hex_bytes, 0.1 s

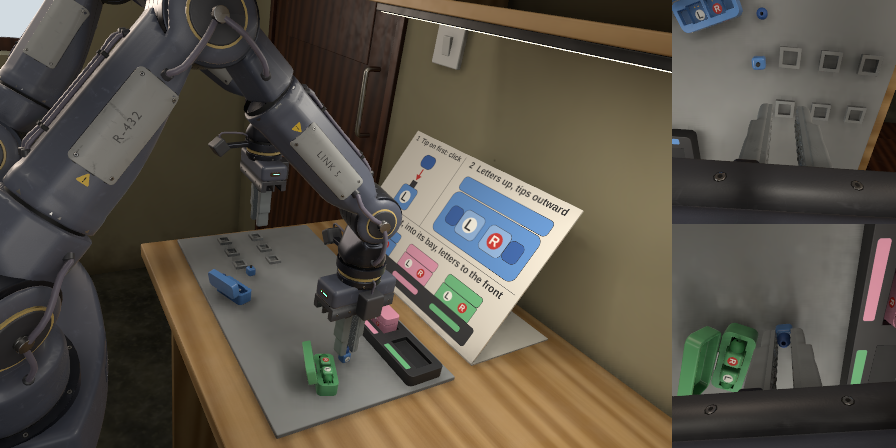R 82 492 613, 0 100 0, 83 0 56, 11. L -91 416 868, 0 100 0, -48 0 88, 19. Base. Camera 531, 6 43 90, 99 -13 0

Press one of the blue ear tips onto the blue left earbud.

8017FA824800800800F32800800800800800800D3D800800800
